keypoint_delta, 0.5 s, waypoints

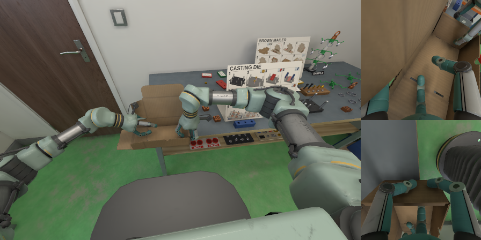R 39 531 380, -1 100 0, -42 0 -91, 29, tips 0 -18 144, 20 11 142, -21 14 144. L -153 520 427, 75 59 30, 66 -60 -45, 53, tips 0 34 147, 30 -18 147, -30 -17 147. Base. Head -8 48. Camera 562, 0 74 67, 100 0 0

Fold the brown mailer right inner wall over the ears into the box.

R499490501494501481509500514t500515493i495498498m521485489 L499519498517483488483513514t500500500i497504499m471464496 B500500500
